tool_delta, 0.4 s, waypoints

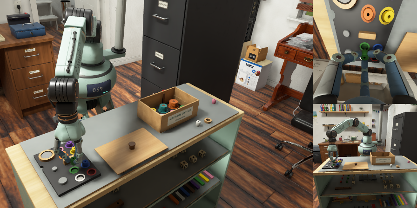R -244 631 657, 3 99 -10, 96 0 28, 17, tips 0 -17 146, 14 8 146, -14 7 147. Base. Camera 1506, 3 52 85, 100 -6 0

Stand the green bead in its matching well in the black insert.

R500499509500499500486t500509496i489493494m511492494 B500500500
